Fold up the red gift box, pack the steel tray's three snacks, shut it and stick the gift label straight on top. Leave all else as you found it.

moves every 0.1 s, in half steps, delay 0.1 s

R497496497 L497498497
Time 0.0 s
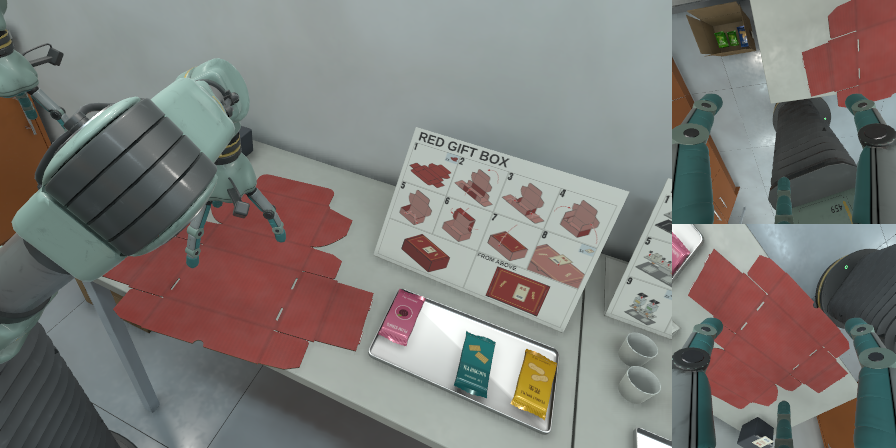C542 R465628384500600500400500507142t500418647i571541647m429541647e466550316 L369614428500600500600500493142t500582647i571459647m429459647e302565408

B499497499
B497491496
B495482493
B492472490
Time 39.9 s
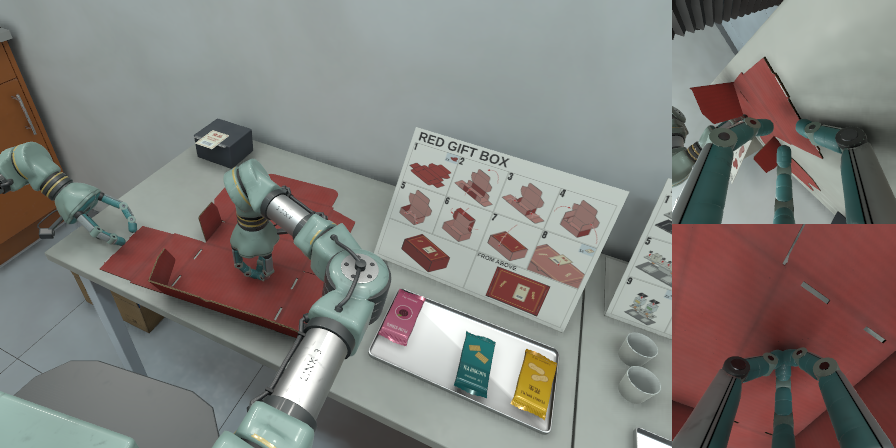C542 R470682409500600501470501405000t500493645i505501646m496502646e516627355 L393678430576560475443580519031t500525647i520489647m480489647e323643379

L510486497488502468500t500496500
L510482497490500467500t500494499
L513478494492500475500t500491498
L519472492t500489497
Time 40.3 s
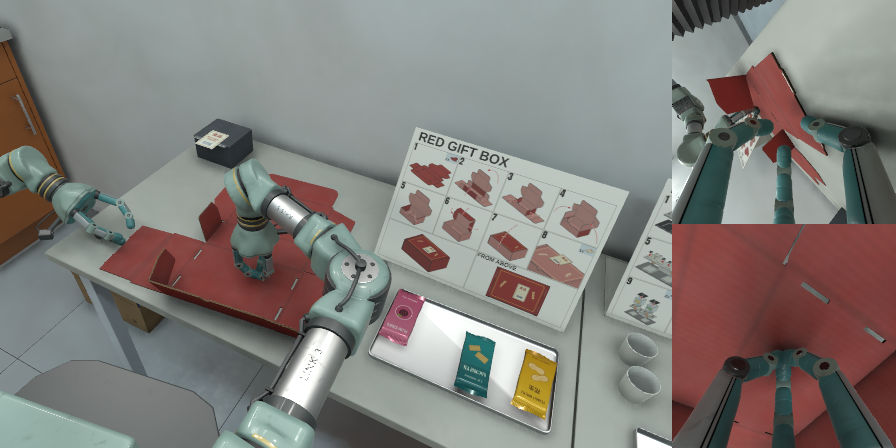C542 R470682409500600501470501405000t500493645i505501646m496502646e516627355 L392676430584547472456588514035t500531649i520489647m480489647e324645379

L526468490t500488497
L530468489t500490498
L530472489500502500500
L527476492502502506500t500502502
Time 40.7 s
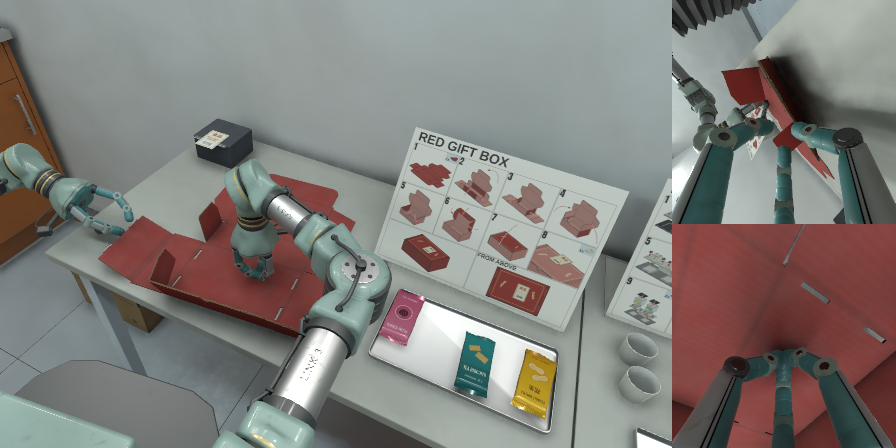C542 R470682409500600501470501405000t500493645i505501646m495502646e516627355 L394670430586542471460591513025t500516644i520489647m480489647e323645379

L531476491506502519500t500506503
L534478488509500531500t500508504
L540480486515500543500t500509504
L545486484518500551500t500510504
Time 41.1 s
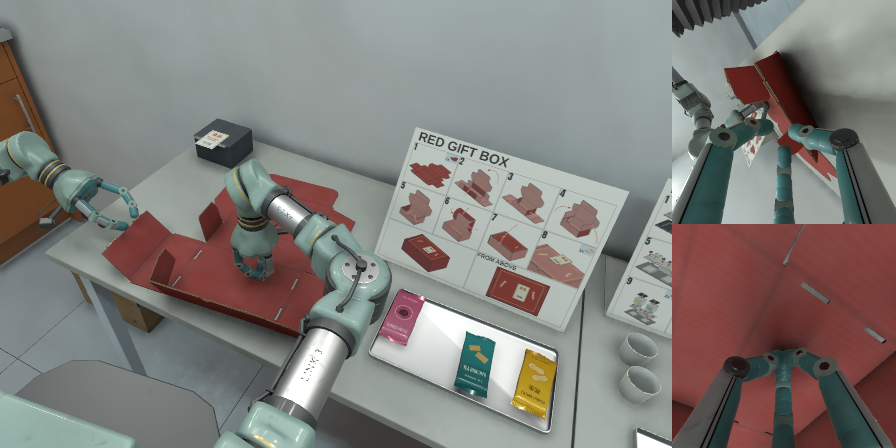C542 R470682409500600501470501405000t500493645i505501646m495502646e516627355 L398666428581552472451586517024t500515644i520489647m480489647e324640380

L557496481520502559500t500512504
L563508479520500559500t500513505
L563518479518500553500t500515506
L553524482513500544500t500518507
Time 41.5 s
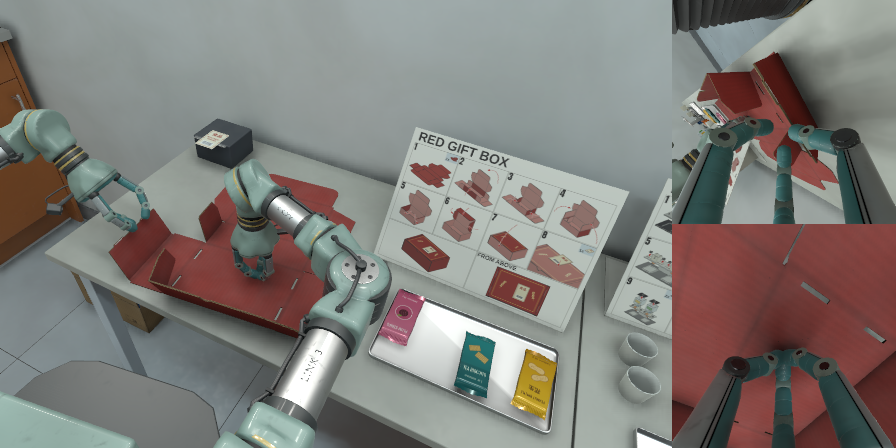C542 R470682409500600501470501405000t500493645i505501646m495502646e516627355 L405663426558579480426562526024t500514642i520489647m480489647e328630384

L540522486510500533500t500522509
L525514492505500522500t500527510
L498502501499500504500t500530511
L476492510495500489500t500531510
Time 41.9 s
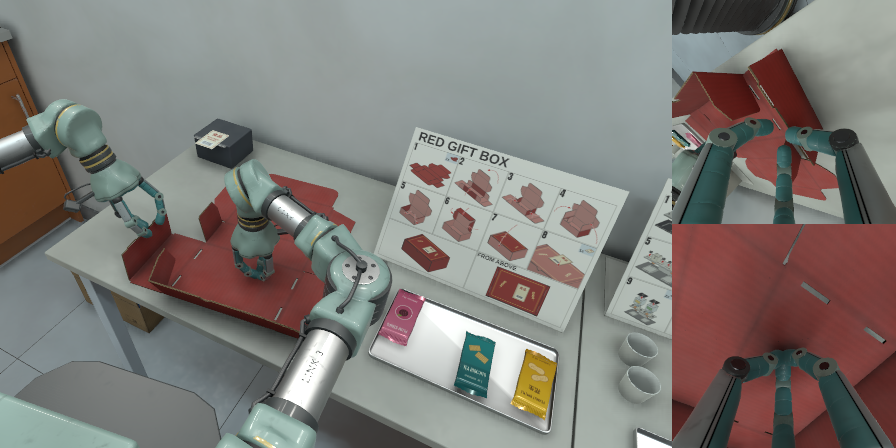C542 R470682409500600501470501404000t500493645i505501646m495502646e516627355 L412664423540591487414542530022t500511641i520489647m480489647e336624387

L453496517492500480500t500530509
L441508520491500478500t500525506
L439516521491500478500
L441508520494500479500t500499500
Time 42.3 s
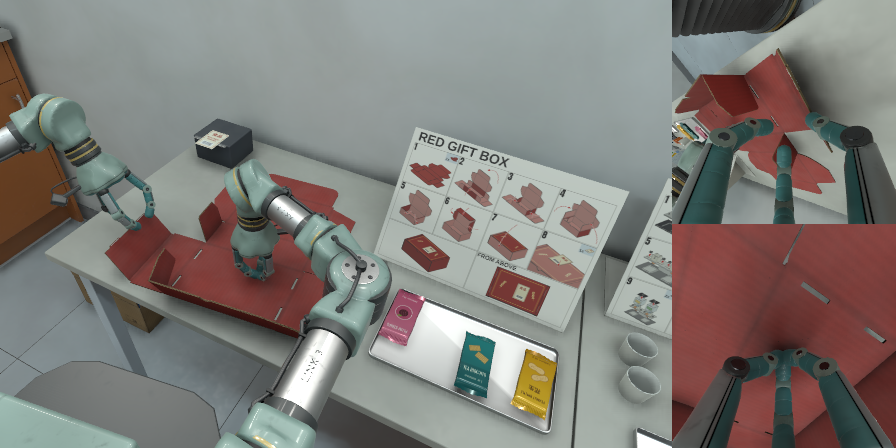C542 R470682409500600501470501405000t500493645i505501646m495502646e516627355 L405662426547587484418550528042t500541651i520489647m480489647e331625385

L459500515496500487500t500483497
L481498506t500480496
Lt500485496
hold
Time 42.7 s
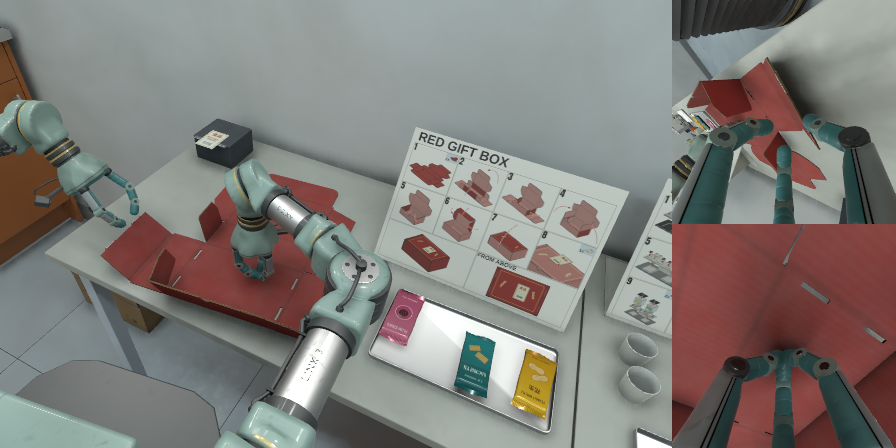C542 R470682409500600501470501405000t500493645i505501646m495502646e516627355 L397663428556581481424559526034t500530649i520489647m480489647e326627382

hold
L483516505492500480500
L470532511486500462500
L481542508
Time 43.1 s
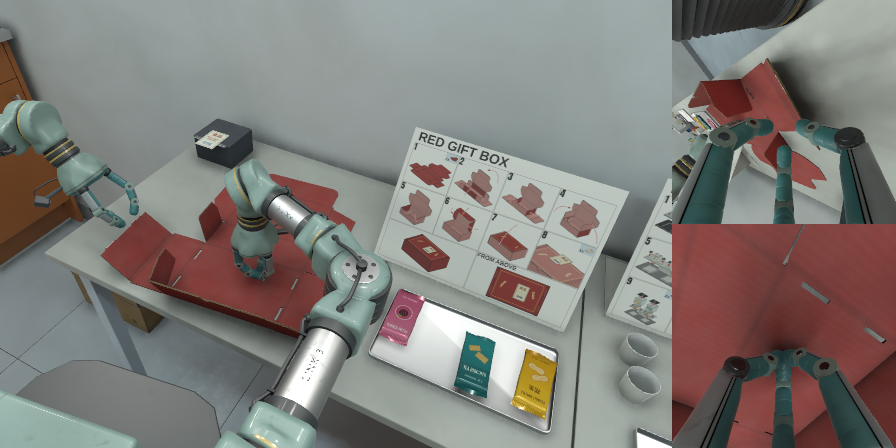C542 R470682409500600501470501404000t500493645i505501646m495502646e516627355 L397663428558579480425561526030t500523647i520489647m480489647e325628382

L513534496496498489500
L540530486501500504500
L549526483504500513500t500495500i496502500m504502500
L555510481510500526500t500494500i495503500m505503500
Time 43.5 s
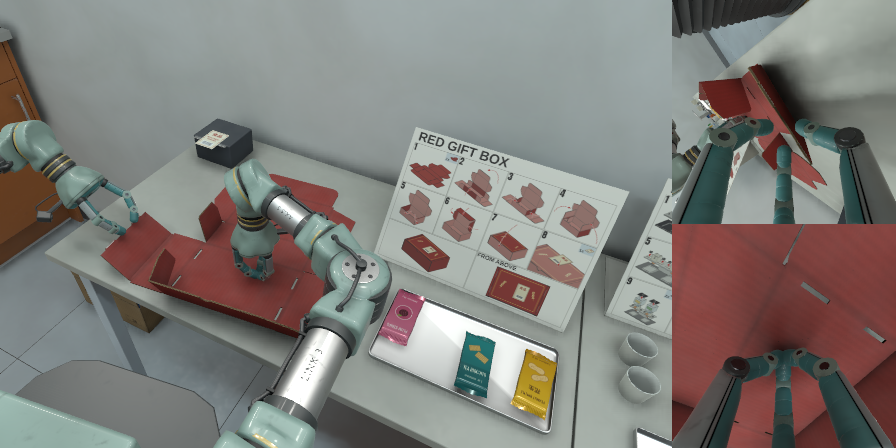C542 R470682409500600501470501405000t500493645i505501646m495502646e516627355 L397670428567570477433571522030t500523647i520489647m480489647e324635381

L562488477514500540500t500494500i495503500m505503500
L570474475517500549500i495503500m505503500
L568474477518500551500t500500499i495503500m505503500
L550484485515500543500i495503500m505503500
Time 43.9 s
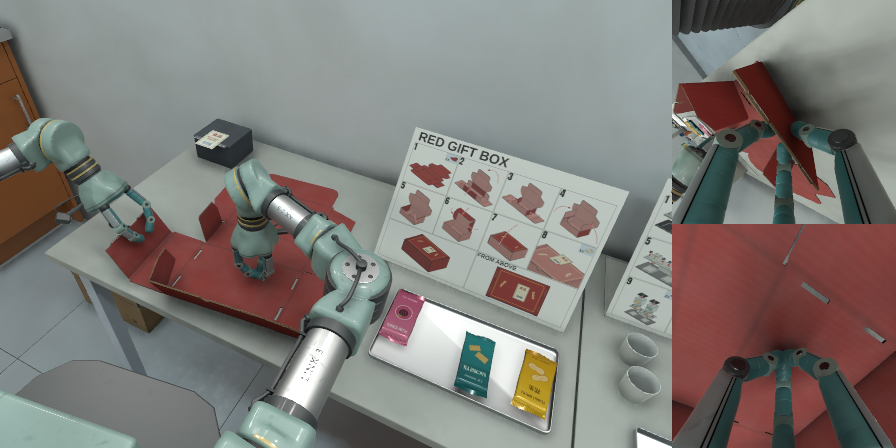C542 R470682409500600501470501405000t500493645i505501646m495502646e516627355 L407671425550585483420553527018t500518647i514492647m485492647e330630385

L525494492512500532500i494503499m505503499
L508500498507500523500i494503500m505503500
L502500499505500515500t500499500i495503500m505503500
L502498499503500510500i496503500m505503500
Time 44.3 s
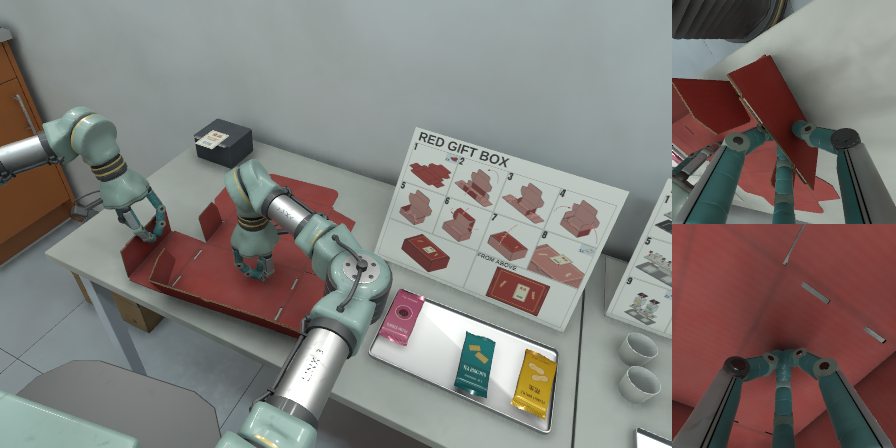C542 R470682409500600501470501404000t500493645i505501646m495502646e516627355 L412669423529595490410531531010t500519647i508495647m491495647e339622389

L502500499502500506500t500496499i495503497m505502497
L502506499501500504500t500486494i483509488m516509488
L504512499t500476486i471515474m528515475
L506512498501500502500t500472481i465517464m534517465
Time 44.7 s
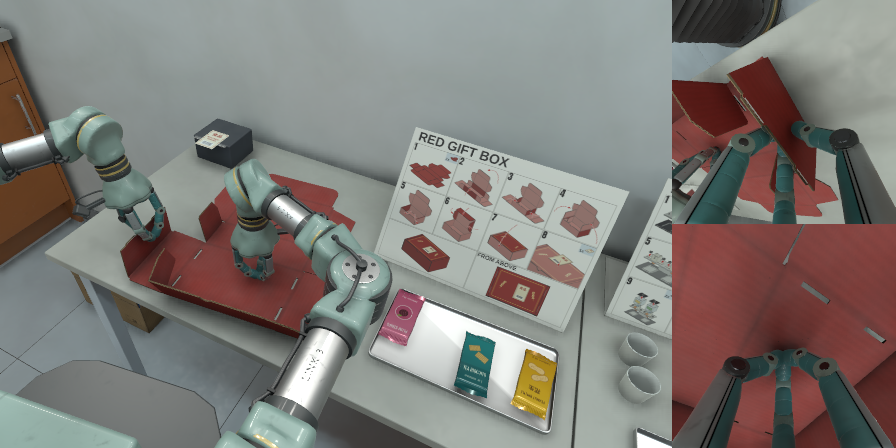C542 R470682409500600501470501405000t500493645i505501646m495502646e516627355 L412669423525597491409526531003t500516646i505499646m494499646e340621389

L508506498501500504500i466517465
L515488495502500506500t500474483m534517467
L523468493503500510500
L530454489504500513500
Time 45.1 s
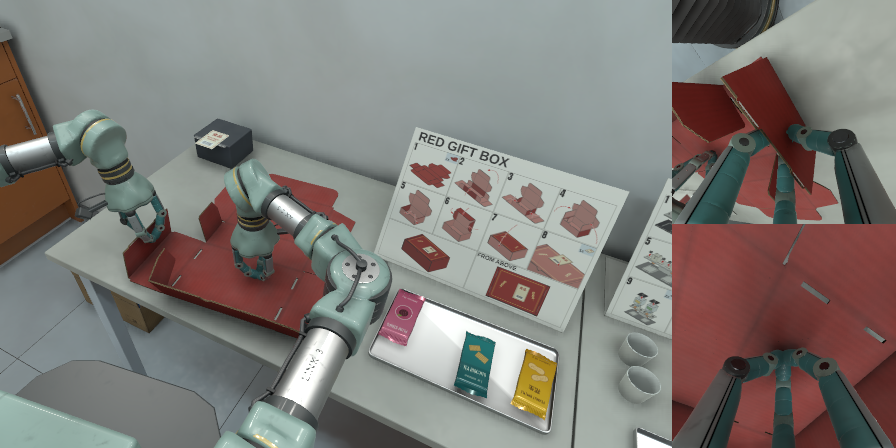C542 R470682409500600501470501405000t500493645i505501646m495502646e516627355 L413671423522597492408523531000t500513644i504500645m495500644e342621390

L536450487507500517500
L545450484508502519500
L553448482506502519500
L564450478506500519500
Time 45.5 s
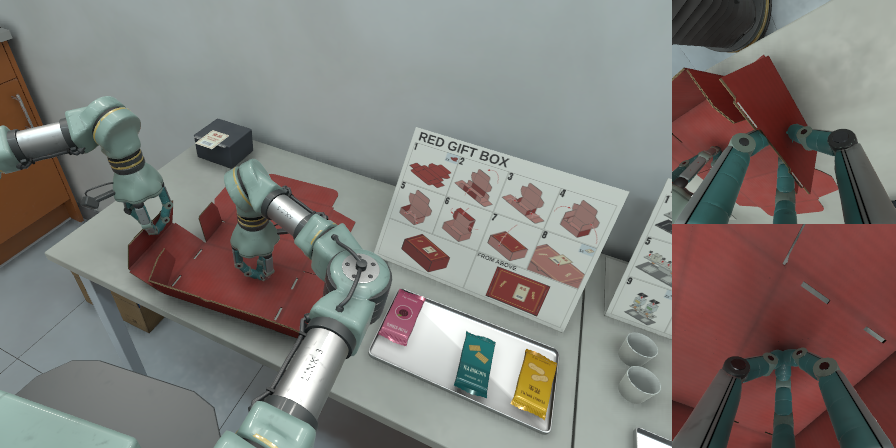C542 R470682409500600501470501405000t500493645i505501646m495502646e516627355 L418662421512599496406512532000t500513644i504500645m495500645e350612391

L572456476505500517500
L576466475504500511500
L572476476
L559488480
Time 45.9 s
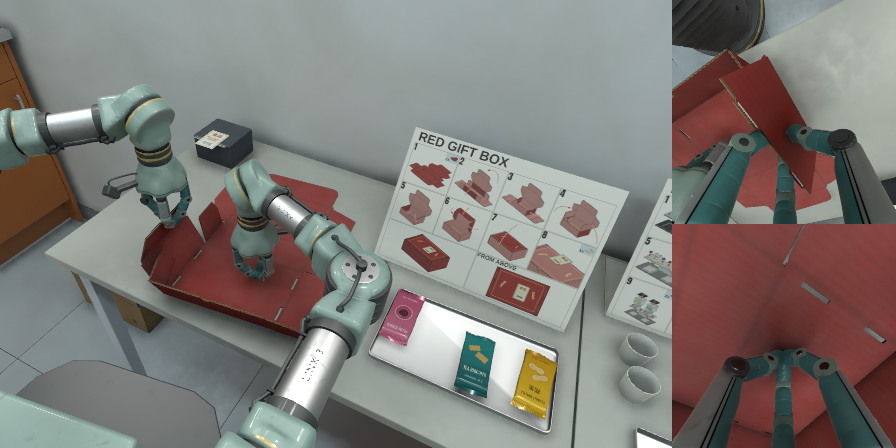C542 R470682409500600501470501404000t500493645i505501646m495502646e516627355 L429654417500600500405500532000t500513644i504500645m495500645e365603392

L540494486t500475484i466517466
L508490498498500494500t500481489i474512477m525512478
L478482509497500490500t500493498i493501494m507501494
L449480518495500485500t500503502i508493501m492493501
